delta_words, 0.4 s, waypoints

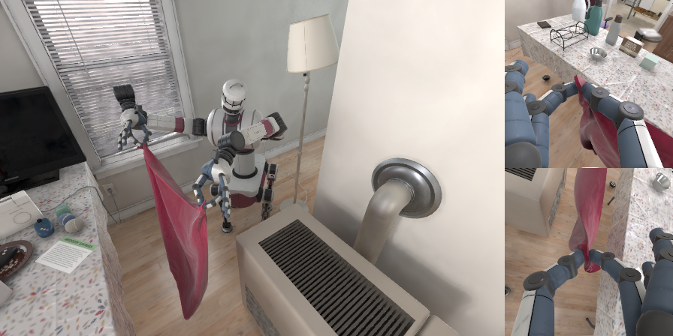R -476 457 854, 34 72 -61, -60 -33 -73, 1, tips 0 -13 145, 23 78 145, 0 5 147, -23 78 145. L -159 459 490, -33 33 -88, -95 -10 31, 0, tips 0 -1 141, 23 -78 145, 0 -16 146, -23 -78 145. Camera 1615, -2 57 82, 100 3 0

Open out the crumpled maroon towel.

R left 42 up 2 away 10 tipnear 1 cw 3 tipleft 1 close 1t500516493i500500500m500476486r500500500 L left 40 up 2 away 8 tipnear 1 cw 3 tipleft 1t500479485i500500500m500541474r500500500
